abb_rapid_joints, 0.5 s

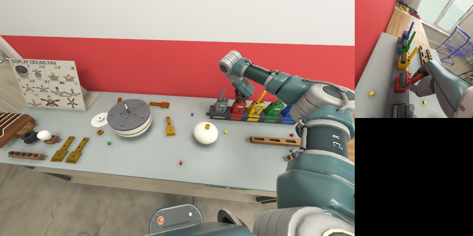R joints 89 52 -92 76 64 -116 149, 559 -427 954, 12 -10 -99, -62 -78 0, 1, tips 14 36 124, 16 59 125, 6 45 62, -10 42 56, -22 42 51. Torso joints 662. Base. Head -9 50. Camera 130 -17 1379, 63 -10 -77, -16 -99 0
MoveAbsJ [89.4,52.3,-92.1,75.9,63.7,-115.9,149.4], vmax, fine, tool0;
g_MoveTo 0.9;
Set_thumb [14.5,36.2,124.4];
Set_index [15.7,59.1,125.4];
Set_middle [6.4,45.1,62.2];
Set_ring [-10.5,42.3,56.0];
Set_little [-22.1,42.1,50.5];
Set_torso [662.1];
Set_base [0.0,0.0,0.0];
Set_head [-9.2,50.1];

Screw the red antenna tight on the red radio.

MoveAbsJ [92.2,64.0,-96.1,94.3,54.4,-98.8,123.5], vmax, fine, tool0;
g_MoveTo 6.3;
Set_thumb [14.6,32.9,124.5];
Set_index [14.6,62.7,125.6];
Set_ring [-10.7,42.5,55.9];
Set_little [-21.7,42.1,50.4];
Set_torso [663.8];
Set_base [-0.1,-0.2,0.0];
